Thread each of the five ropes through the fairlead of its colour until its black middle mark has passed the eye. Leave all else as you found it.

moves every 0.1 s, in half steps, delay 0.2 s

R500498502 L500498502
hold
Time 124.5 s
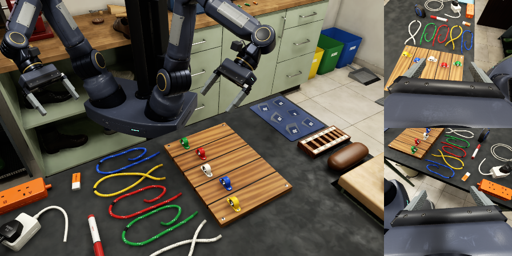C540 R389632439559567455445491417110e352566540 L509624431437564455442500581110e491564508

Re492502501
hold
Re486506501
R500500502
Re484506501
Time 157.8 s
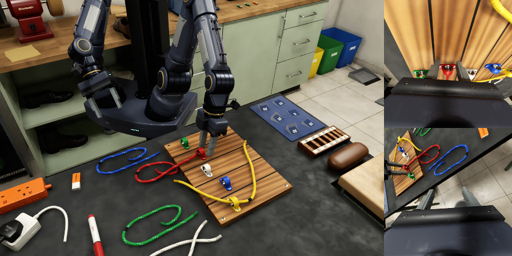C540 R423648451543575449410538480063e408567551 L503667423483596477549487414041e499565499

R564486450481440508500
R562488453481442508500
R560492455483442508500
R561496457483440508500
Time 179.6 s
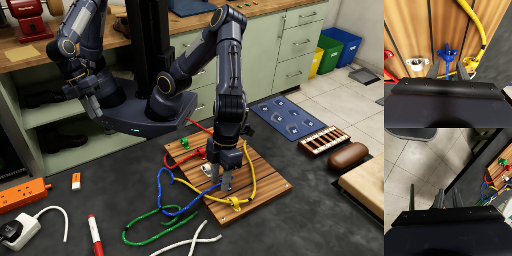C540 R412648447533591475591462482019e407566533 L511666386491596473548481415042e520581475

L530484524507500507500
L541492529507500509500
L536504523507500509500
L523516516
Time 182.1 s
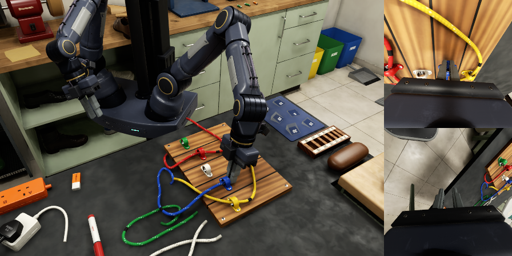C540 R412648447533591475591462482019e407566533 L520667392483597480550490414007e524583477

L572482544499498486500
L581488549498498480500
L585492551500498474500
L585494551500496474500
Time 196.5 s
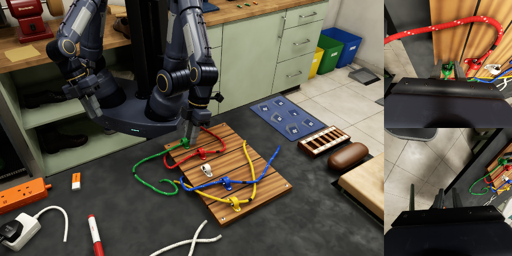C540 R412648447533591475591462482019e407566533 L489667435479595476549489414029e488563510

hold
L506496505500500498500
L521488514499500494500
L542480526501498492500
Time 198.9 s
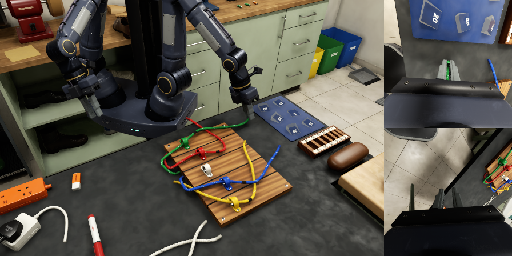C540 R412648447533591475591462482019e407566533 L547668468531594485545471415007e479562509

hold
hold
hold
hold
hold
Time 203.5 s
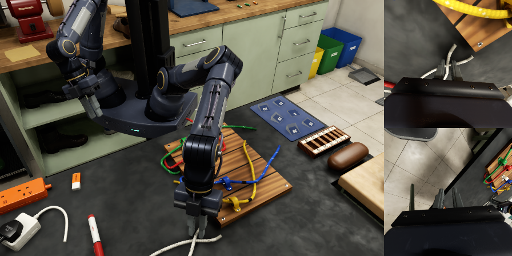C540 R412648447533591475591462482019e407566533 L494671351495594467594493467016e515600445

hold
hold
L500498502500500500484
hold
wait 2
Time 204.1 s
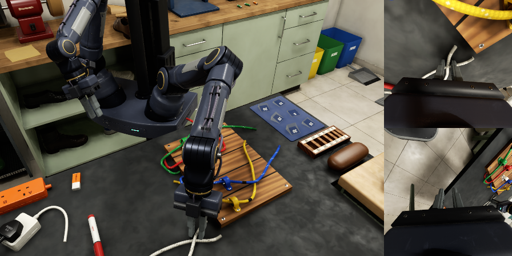C540 R412648447533591475591462482019e407566533 L494672350495594467594493467016e515601444

hold
hold
L496486504
L495466508
L495442510
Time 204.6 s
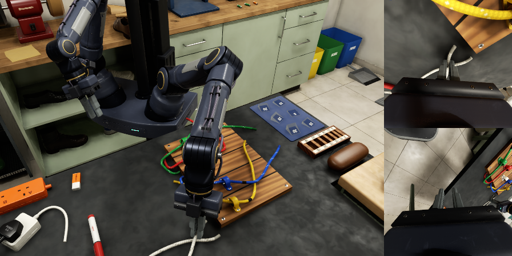C540 R412648447533591475591462482019e407566533 L494672350495594467594493467007e515601444

L493422515
L490418523500502498500
L483422536498506498500
L480442544498516498500e505468538
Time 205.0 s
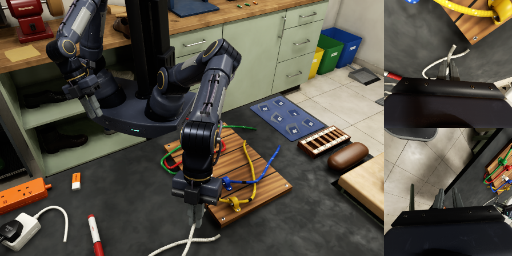C540 R412648447533591475591462482019e407566533 L494662352495594467594493467007e514596447

L480464546498526496500e513476539
L476484550497534494500
L473492555496538494500
L471496559496538496500
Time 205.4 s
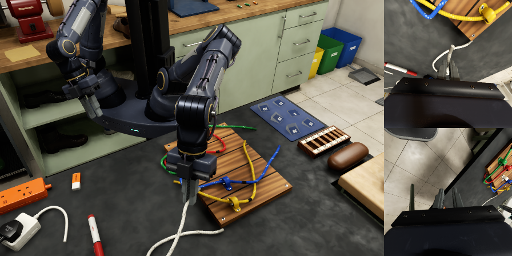C540 R412648447533591475591462482019e407566533 L489649361493594466588490454007e514589455

L471498561496538496500
L471498561496538494500
L473498559496538494500
L477506556498534496500
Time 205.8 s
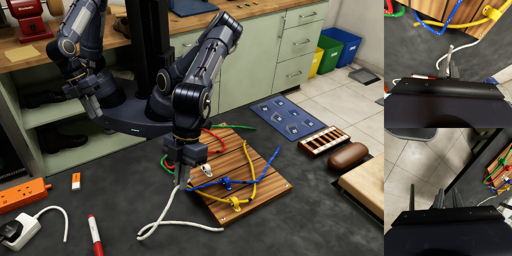C540 R412648447533591475591462482019e407566533 L484649373487593466572485432007e516583465

L483518556498530496500
L494536553498520496500
L508556547500510498500
L524560540
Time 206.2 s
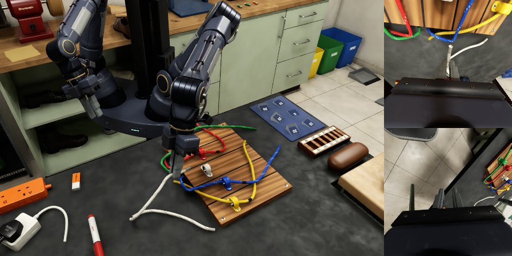C540 R412648447533591475591462482019e407566533 L479652384483593467554480418007e516578474

L535544535e508498521
L532520525e506496522
L517506515e503498514
L505500508
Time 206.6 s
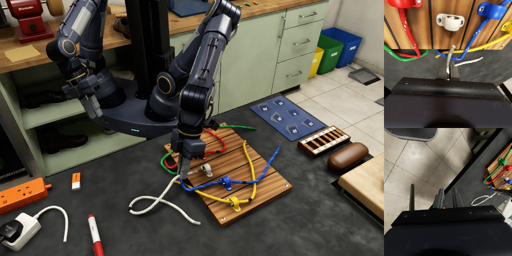C540 R412648447533591475591462482019e407566533 L485662392482593467552481417007e516577479

L500498504
hold
hold
L500498502
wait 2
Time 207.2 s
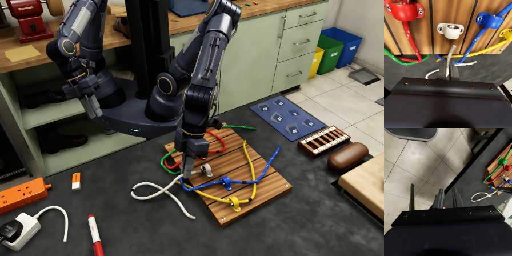C540 R412648447533591475591462482019e407566533 L487663393482593467552481417007e517576481

L503504508502494498500
L507510511503488494500
L509510515503488492500
L513508515503492492500
L519504514
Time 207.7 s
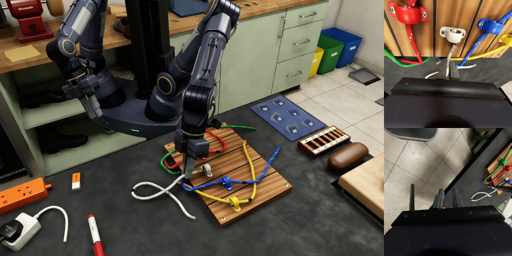C540 R412648447533591475591462482019e407566533 L487664394485594468555481419007e516576481

L523502514502498496500
L523498514502500496500
L523496512504500496500
L523496512504500496500
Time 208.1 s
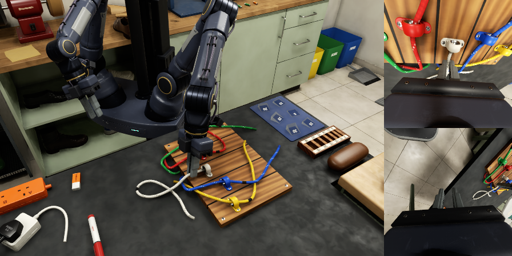C540 R412648447533591475591462482019e407566533 L492666397491595469557480420007e514575482

L523498512
L517498509500502498500
L508496505
L502496502500500498500
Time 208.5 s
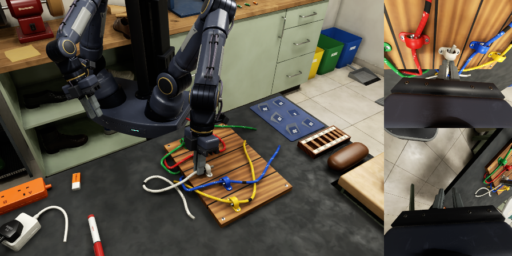C540 R412648447533591475591462482019e407566533 L497666399493596471556480420007e513574484

hold
hold
hold
L500498502500500500538
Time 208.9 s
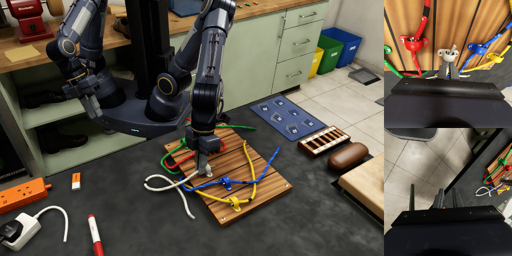C540 R412648447533591475591462482019e407566533 L498665399494596471556480420007e513573485

hold
hold
hold
hold
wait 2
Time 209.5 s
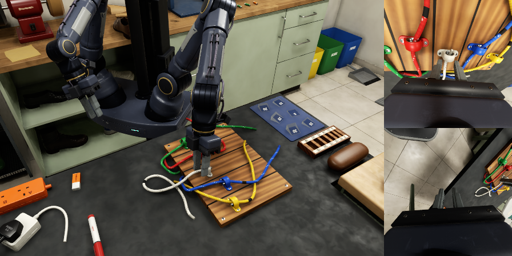C540 R412648447533591475591462482019e407566533 L498665399494596471556480420037e513573484

hold
L505496508502502502500
L515490515504506504500
L528488520506508503500
L534494523508508503500
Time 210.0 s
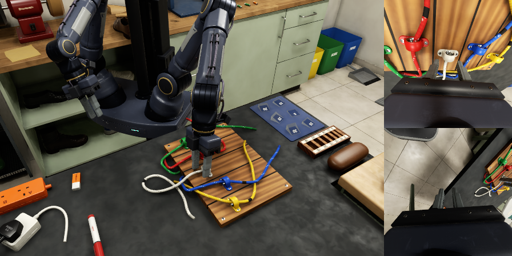C540 R412648447533591475591462482019e407566533 L498665399493596472556480419045e513573485

L534502521508508503500
L525512516506508503500
L515514511504504504500
L506508505502502502500
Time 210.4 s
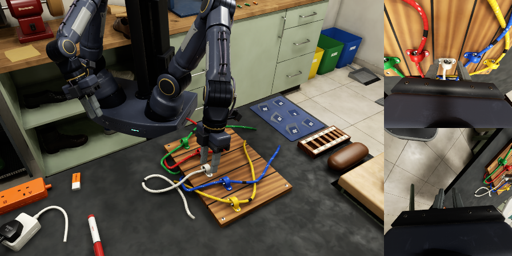C540 R412648447533591475591462482019e407566533 L504664403489597477552485416045e513573487

L500502504
L498500502
L498500502
hold
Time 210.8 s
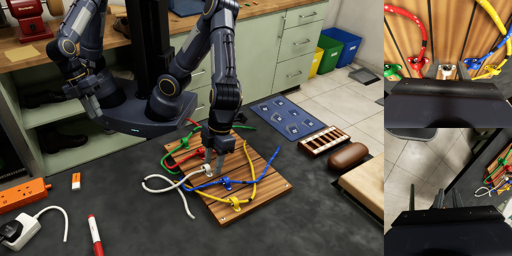C540 R412648447533591475591462482019e407566533 L507667404487597480549489414045e515574486

hold
hold
R517498492504504496497
R536496479507510491500
R561496463511518487500
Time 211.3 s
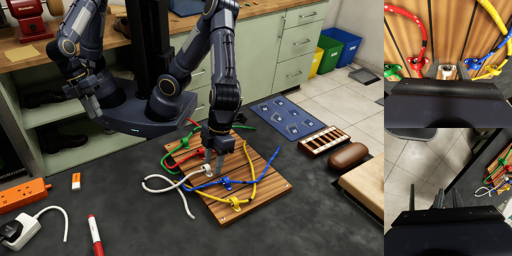C540 R412648447533591475591462482019e407566533 L507667404487597480549489414045e515574486

R576494453515522483500
R586492448516524481500
R590492446518526478500
R592492446518528478500
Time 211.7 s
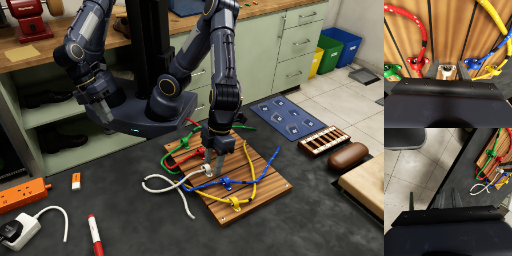C540 R425647438539590479583456467016e414570526 L507667404487597480549489414045e515574486

R590492446518528478500
R586492448516526479500
R586496448516526479500
R584500449514524481500
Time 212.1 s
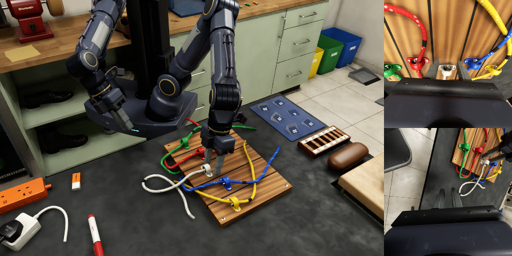C540 R444646427548586482568451446016e422577515 L507667404487597480549489414045e515574486

R582504449513520483500 L500498502
R578508451511518485500
R576512451511516485500
R576516453509516487500
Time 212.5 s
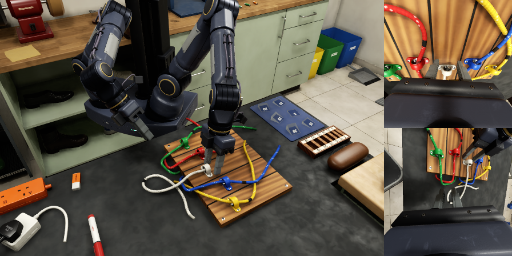C540 R461647416555582483552450431016e427585504 L507667404487597480549489414045e515574486

R572518454509516487500
R571520458509516487500
R565524460507514487500
R558534469503510492500
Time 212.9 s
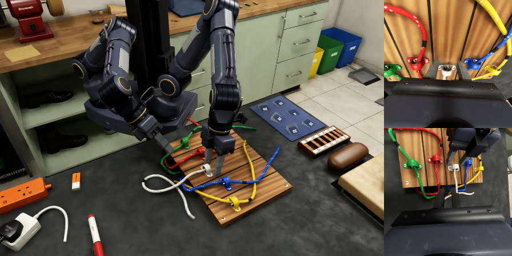C540 R477651406560578483540453421016e431595494 L507667404487597480549489414045e515574486

R542542480
R533544487
R525538492
R520530496e499518484
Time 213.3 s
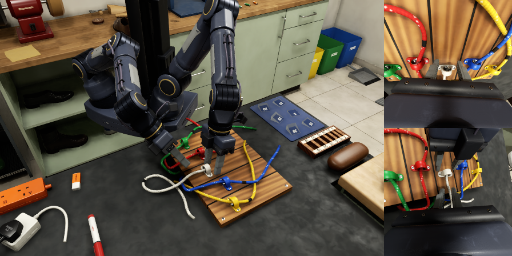C540 R488659400563576482533453418016e433606487 L507667404487597480549489414045e515574486

R514520499500500500500e493510487
R508510499e493506489
R504506500
hold
